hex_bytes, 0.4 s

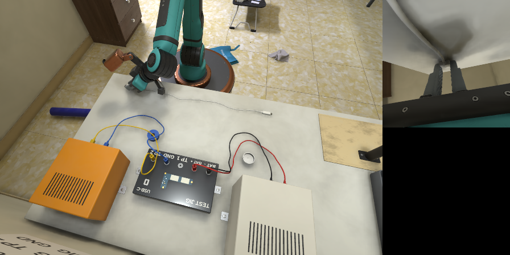R -266 590 545, -73 66 18, -24 0 -97, 16. Camera 607, -1 87 49, 100 1 0

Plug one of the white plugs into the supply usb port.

6F283C4F7728805734FFF
